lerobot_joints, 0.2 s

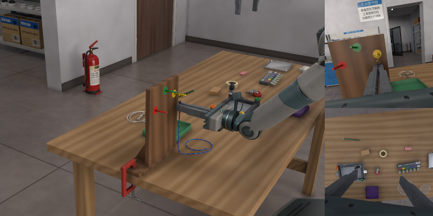R joints 120 8 -95 75 -61 97 -113, 601 30 408, 0 0 -100, 0 -100 0, 128. L joints 72 121 -122 114 -90 -48 -9, 348 734 192, 97 24 0, 24 -97 0, 5. Torso joints 686. Base. Camera -542 1711 764, 65 -65 -40, -70 -72 3
{"right_j1.pos": 119.9, "right_j2.pos": 8.1, "right_j3.pos": -95.2, "right_j4.pos": 74.9, "right_j5.pos": -61.2, "right_j6.pos": 96.9, "right_j7.pos": -112.9, "right_grip.pos": 100, "left_j1.pos": 71.5, "left_j2.pos": 121.4, "left_j3.pos": -121.9, "left_j4.pos": 114.1, "left_j5.pos": -90.1, "left_j6.pos": -47.9, "left_j7.pos": -8.7, "left_grip.pos": 4, "t1.pos": 686.0, "forward.pos": 0.0, "left.pos": 0.0, "turn_left.pos": 0.0}

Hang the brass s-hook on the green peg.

{"right_j1.pos": 119.9, "right_j2.pos": 8.1, "right_j3.pos": -95.2, "right_j4.pos": 74.9, "right_j5.pos": -61.2, "right_j6.pos": 96.9, "right_j7.pos": -112.9, "right_grip.pos": 100, "left_j1.pos": 71.5, "left_j2.pos": 121.5, "left_j3.pos": -121.8, "left_j4.pos": 114.2, "left_j5.pos": -90.1, "left_j6.pos": -47.8, "left_j7.pos": -8.6, "left_grip.pos": 0, "t1.pos": 685.9, "forward.pos": 0.0, "left.pos": 0.0, "turn_left.pos": 0.0}
